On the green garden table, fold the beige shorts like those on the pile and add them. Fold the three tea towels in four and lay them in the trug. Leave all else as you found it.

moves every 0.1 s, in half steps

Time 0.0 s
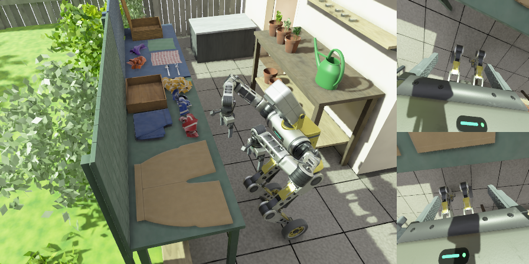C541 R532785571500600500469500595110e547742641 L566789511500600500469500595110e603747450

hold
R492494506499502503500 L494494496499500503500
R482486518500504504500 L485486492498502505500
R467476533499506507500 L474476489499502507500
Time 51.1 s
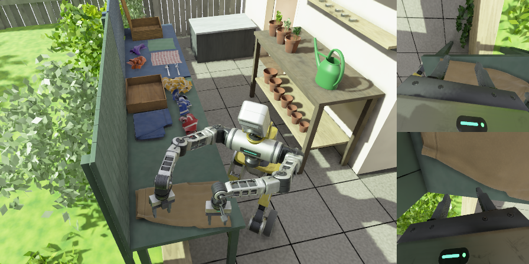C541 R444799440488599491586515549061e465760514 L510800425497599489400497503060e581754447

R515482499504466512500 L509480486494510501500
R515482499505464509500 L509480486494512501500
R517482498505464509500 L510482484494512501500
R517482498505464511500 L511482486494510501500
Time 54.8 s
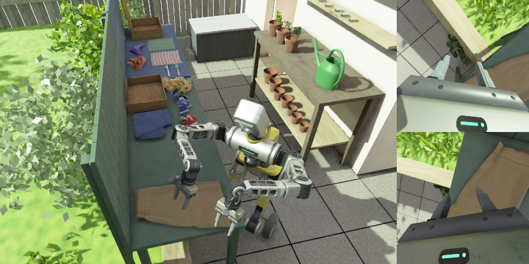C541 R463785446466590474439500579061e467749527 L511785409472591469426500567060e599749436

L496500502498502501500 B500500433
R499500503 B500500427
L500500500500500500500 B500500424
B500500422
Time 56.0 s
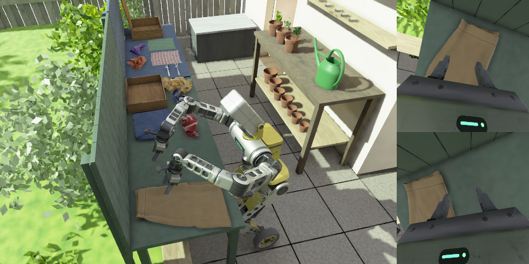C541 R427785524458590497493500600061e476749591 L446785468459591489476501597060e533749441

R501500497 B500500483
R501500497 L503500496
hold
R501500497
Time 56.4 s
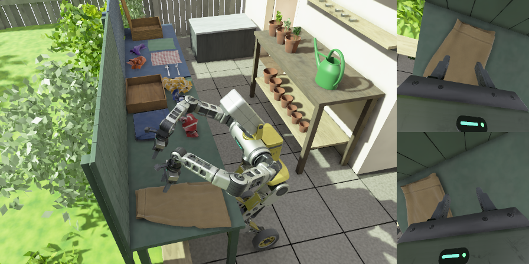C541 R427785527457590498495500600061e477749594 L445785469459591490477500597060e530749442

hold
hold
R492506488499496503486 L488506490501502502491
R482512473496492505500 L474512480503504505500
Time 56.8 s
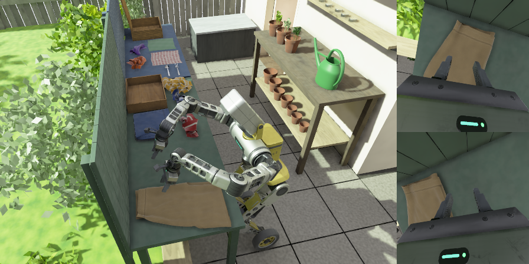C541 R426786525456590496493501600047e477750593 L444785468458590491479500598051e530750442

R472522458492488506500 L456524467503506510500
R466528448489486510500 L444530461505506513500
R462536443489484513500 L441536463506508515500
R462540443489482513500 L441540465504508516500
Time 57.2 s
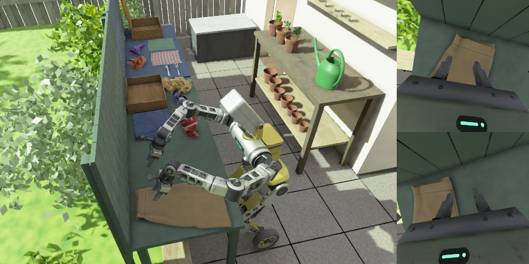C541 R418792514451586485482507598047e475755588 L432792460449586497484494599051e528757440

R462544448489482513500 L443544468505508518500
R464546447489482513500 L445546472506510517500e487538497
R463550449487480514500 L447550476506510517500e487540500
R465552453487480514500 L450554481505510518500e483544502
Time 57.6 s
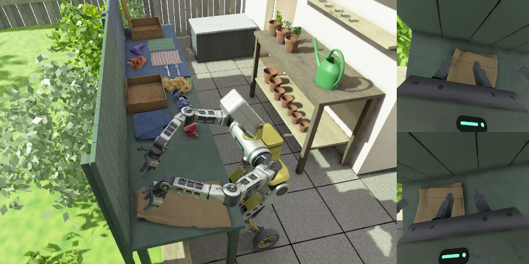C541 R410803503447579470467513593047e473763583 L420803455439579504492489599051e525766440

R463558458490484512500 L454558485504508516500e487544505
R466560461491486509500 L459560490504506512500
R470564468 L464564496
R472564476 L469566500
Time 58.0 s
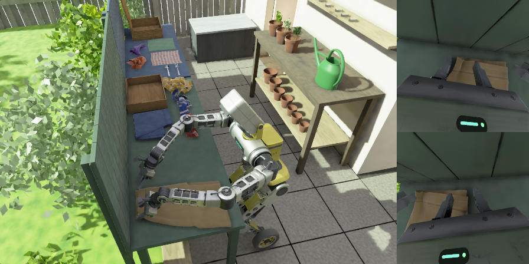C541 R403816495446575462459516590047e473773577 L412816453434575508497486599051e521775443

R479556481 L478556505501500502500
R487542489 L485540506
R493520495 L493518504
L496506502
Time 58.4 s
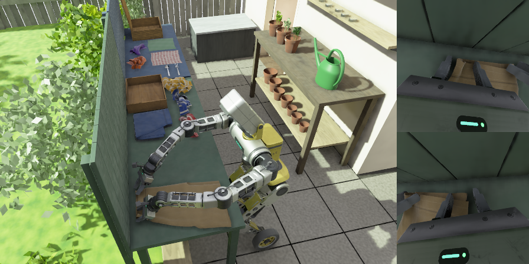C541 R400823493445575462459516590047e474779571 L409823454433574508497486599051e517781447

R500500500
hold
R501502502 L503500501
R507504501 L508502503
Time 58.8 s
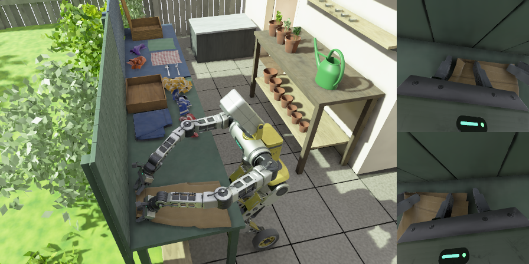C541 R401824493445575462459516590047e474779571 L409824454434574508497486599051e517781447

R513506503 L513506503
R510506502 L508508503
R504506500 L504510503
R500508500 L501510502
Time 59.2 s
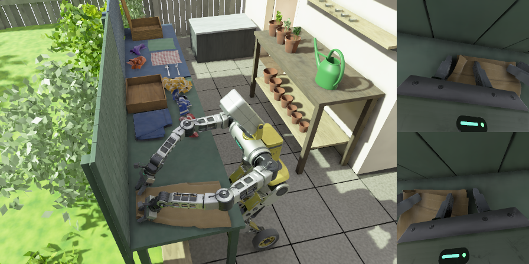C541 R403825493445575462459516590047e473779573 L411825454433574508497486599051e519781445

R499508498 L500510500
R499508498 L498510501
R499510498 L498514501
hold
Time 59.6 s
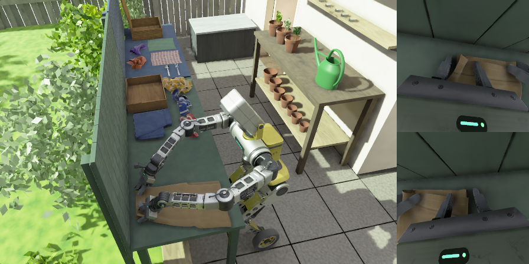C541 R402825493445574462459516590047e473779573 L411825454433574508496486599051e519782445

R501510497500500500494 L498514501501500497493
L499512503
R502510495499498498493 L499512507501500497489
R501510493 L498510510
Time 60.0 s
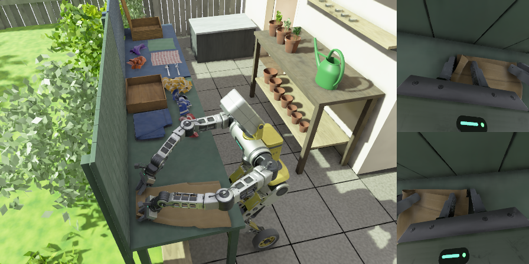C541 R403825493445574462459516590035e473779573 L411826454433574507496487599039e519781445

R503508492499500498495 L498510510502502499493
R503508489 L499510512
R503508492499498498494 L499510507502500499494
R503506489 L499510507
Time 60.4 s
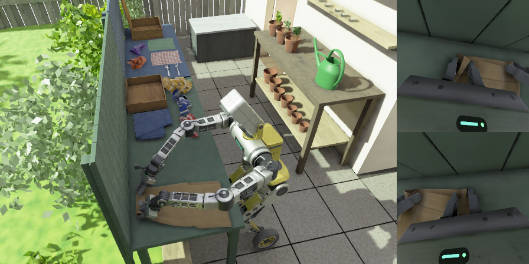C541 R403826491445574461459517590024e473779572 L410826456433574508496486599026e519782445

R501506493502500499495 L499510507499500498494
R503508492 L499512507
R504508494500500500494 L499512507499502498493
R504510494 L500512509
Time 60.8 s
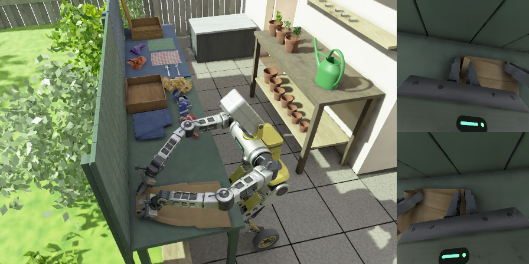C541 R404825490444574461459516590014e474779571 L410825457432573508497486599014e519781445

R502510495502500499493 L501514506500500496493
R503510492501498497493 L500512509500500496493
R500512496 L499514503
R502512495 L500514504
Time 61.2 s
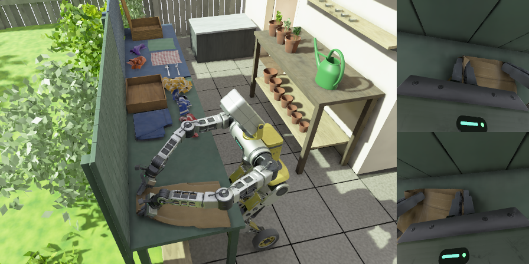C541 R404825489445574461459517590006e474779571 L410825459433574508496486599006e518781446

R501512497502500499500
R501512497 L499514503499500498490
hold
hold
hold
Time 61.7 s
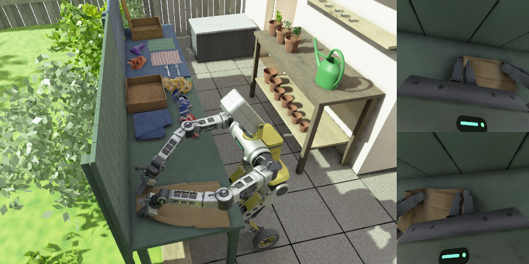C541 R404825489445574461459516590006e474779570 L410825459433573508496486599005e519781446

R504502498 L503504501
R506490499 L507494501
R511474499501500497490 L512476501500500496500
R516458501501500497500 L514460502
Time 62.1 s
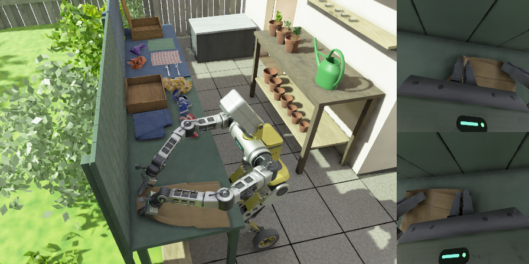C541 R406822489446575462459516590005e474777571 L412822459434575508496486599005e519779444

R520452503503500496500 L517452502501502497500
R521454505 L519456502502502495500
R522456504503500496500 L521456501499500494500
R522456504504500495500 L524456503499500494500
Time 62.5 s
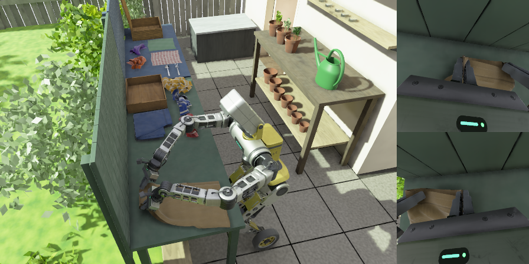C541 R411812490447577463460515590005e474771574 L416812460437577508496487599005e521774442

R525458505504500494500 L527456504499500494500
R527460504504500494500 L526460502e514470488
R523470506503500496500 L522470504500500496500
R517480502 L517478502500500496500
